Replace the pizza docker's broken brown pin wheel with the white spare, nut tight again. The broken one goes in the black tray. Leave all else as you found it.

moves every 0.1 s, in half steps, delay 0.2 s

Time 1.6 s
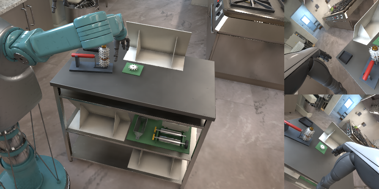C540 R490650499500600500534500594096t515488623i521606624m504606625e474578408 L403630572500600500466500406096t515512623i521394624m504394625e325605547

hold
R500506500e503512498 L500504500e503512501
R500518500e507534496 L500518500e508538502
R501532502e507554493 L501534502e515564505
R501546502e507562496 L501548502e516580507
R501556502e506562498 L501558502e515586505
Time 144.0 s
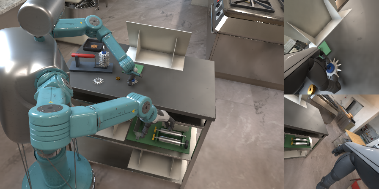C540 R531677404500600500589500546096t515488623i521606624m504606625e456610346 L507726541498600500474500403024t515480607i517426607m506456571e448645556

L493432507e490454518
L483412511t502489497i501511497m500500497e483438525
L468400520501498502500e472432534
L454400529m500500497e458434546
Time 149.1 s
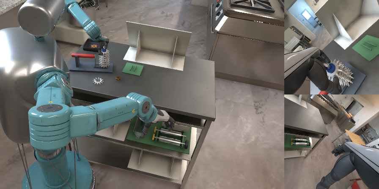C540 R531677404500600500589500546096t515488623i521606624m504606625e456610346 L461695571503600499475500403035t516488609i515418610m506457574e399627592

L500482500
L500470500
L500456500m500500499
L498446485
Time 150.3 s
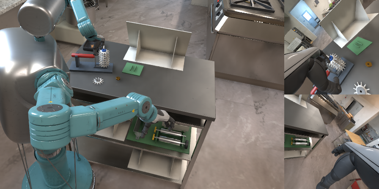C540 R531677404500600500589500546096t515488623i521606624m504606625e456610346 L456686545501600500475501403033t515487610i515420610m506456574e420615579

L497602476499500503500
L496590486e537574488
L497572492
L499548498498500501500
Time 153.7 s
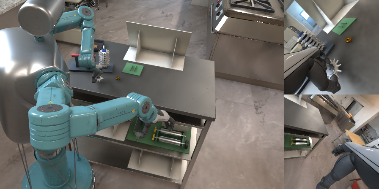C540 R531677404500600500589500546096t515488623i521606624m504606625e456610346 L455719537498600500474500403023t514480607i517427607m506456567e433638575

L505390530t503492498i501507498m500500497e446420527
L507390545t502491498i501509498m500499498
L510396557t502490497i501510497e414432533
L514408574i501509497m500499499e408448530
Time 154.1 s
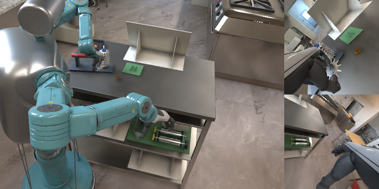C540 R531677404500600500589500546096t515488623i521606624m504606625e456610346 L456697542498600500475500403024t515480607i517427607m506456564e422621580

L517422586501500502500t502492498i501507498
L515446592t502495499i500505499
L514468586501500502500i500504499
L511494566t502494498i500505498
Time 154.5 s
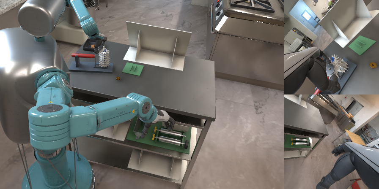C540 R531677404500600500589500546096t515488623i521606624m504606625e456610347 L458679558497600500475500403024t514480607i517427608m506455563e404614587

L509510544
L505512523t502493498i501506498
Lt502496499i500504499
Lm500500501
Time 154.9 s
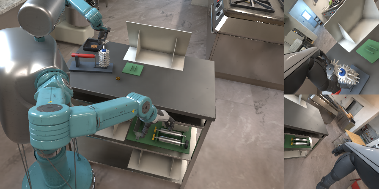C540 R531677404500600500589500546096t515488623i521606624m504606625e456610346 L460678571496600500475499403024t514480607i516427608m506455563e398617589

Lm500501502
hold
L502506499
L502516499
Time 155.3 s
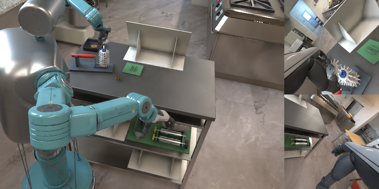C540 R531677404500600500589500546096t515488623i521606624m504606625e456610347 L461678571497600501475500403024t514480607i516427608m506456564e398617589

L502526499
L502528499e509504499
L500526500
L500518500
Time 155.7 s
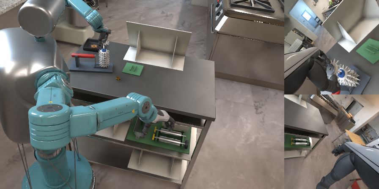C540 R531677404500600500589500546096t515488623i521606624m504606625e456610347 L461682571497600501475500403024t514480607i516427608m506456565e399619589

L500514500
L500510500
L500510500
L499512498
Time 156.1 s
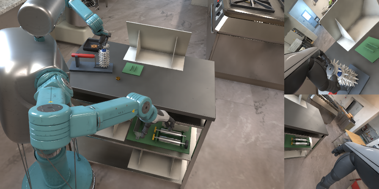C540 R531677404500600500589500546096t515488623i521606624m504606625e456610346 L461685571497600501475500403024t514480607i516427608m506456565e400620590

L497512499
L498510501
L500508500
L500508500
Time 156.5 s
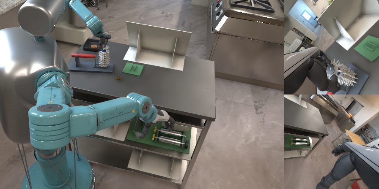C540 R531677404500600500589500546096t515488623i521606624m504606625e456610346 L461688571497600501475500403024t514480607i516427608m506456565e400621590

L500506500
hold
hold
L500500500
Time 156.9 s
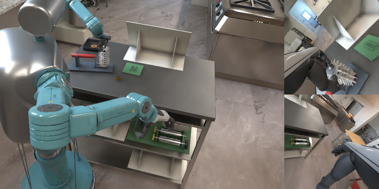C540 R531677404500600500589500546096t515488623i521606624m504606625e456610346 L461689571497600501475500403024t514480607i516427608m506456565e401622590

hold
hold
L500506500
L500512500
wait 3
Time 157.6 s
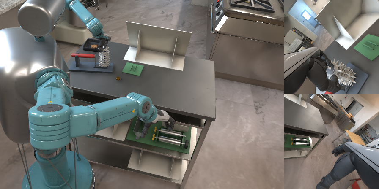C540 R531677404500600500589500546096t515488623i521606624m504606625e456610346 L461691571497600501475500403024t514480607i516427608m506456565e401623590

Li500503499m500500502
Lt502500501i500499501m500500505
Lt501505502i499494502m500501506
Lt501506502i499493502m500500504
Lt500507502i499493502m500500503
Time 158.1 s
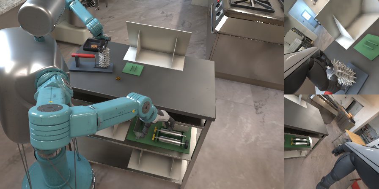C540 R531677404500600500589500546096t515488623i521606624m504606625e456610346 L461691571497600501475500403025t515481608i516426609m506456569e401622590

Lt500504501m500500504
L500500500t500501500i500499500m500500504
L500496500m500499505
L500490500m500499504
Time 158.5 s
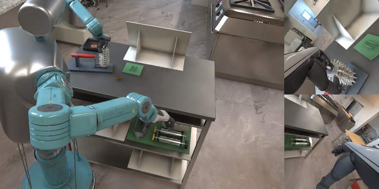C540 R531677404500600500589500546096t515488623i521606624m504606625e456610346 L461691571497600501475500403034t515487610i515419611m506457573e401622590

L500482500m500500501
L500472500m500500498
L500458500
L500452500
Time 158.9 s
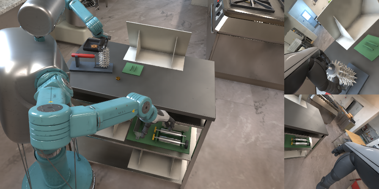C540 R531677404500600500589500546096t515488623i521606624m504606625e456610346 L461687571497600501475500403034t516487609i515420610m506456576e400621590

L500452500e488476496
L500464500e492480495
L500482500e498490497
Le501494497
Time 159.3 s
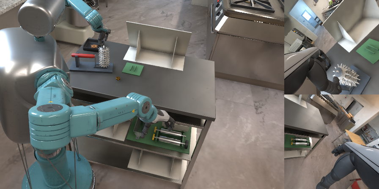C540 R531677404500600500589500546096t515488623i521606624m504606625e456610346 L461678571497600501475500403034t515487609i515420610m506456574e398617589

hold
hold
hold
Lt500502503i500497505m500501504
